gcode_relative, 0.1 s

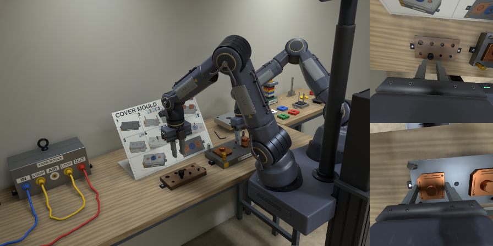R 381 14 50, -17 0 -99, -1 100 0, 68. L 355 392 133, 0 0 -100, 1 -100 0, 25. Base. Camera -566 901 732, 78 -47 -41, -54 -84 -7

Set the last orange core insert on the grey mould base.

T1 G91 G1 X-0.3 Y0.3 Z-1.4 A0.0 B0.0 C0.0 S57.8
